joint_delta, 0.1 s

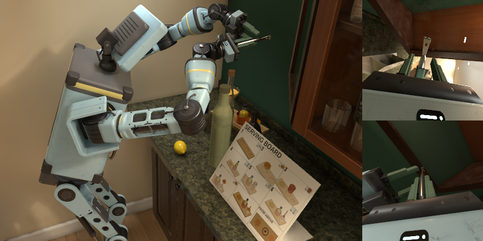R joints 123 22 -71 95 13 -67 -86, 651 -51 1418, 98 15 16, 20 -89 -40, 13. L joints 134 11 -72 49 -71 50 59, 676 -30 1429, 55 -78 -30, -8 -40 91, 44. Torso joints 454. Base. Camera 145 -1387 1891, 15 84 -52, 99 -16 2

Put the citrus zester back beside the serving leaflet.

R500500500500500500500487 L496484500479499495491500 B500500500
